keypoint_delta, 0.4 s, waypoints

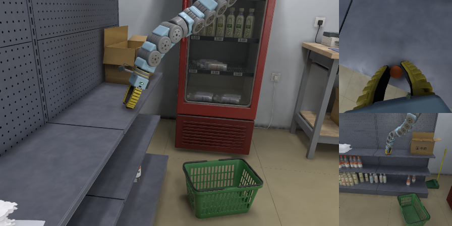R -161 398 1067, -38 91 -18, -42 0 91, 29. Base. Camera 1168, 1 37 93, 100 -4 0

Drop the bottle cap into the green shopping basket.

R500458501497501503501501495 B500500500
